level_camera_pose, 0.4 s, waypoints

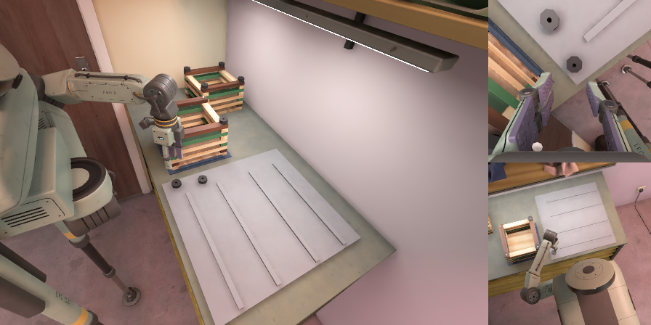R -191 537 553, -1 100 0, -21 0 -98, 45. Base. Camera 674, 7 69 72, 100 -10 0
R452634388499600500479500402045 B500500500

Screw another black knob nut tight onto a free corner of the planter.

R453647386500600500542500409045
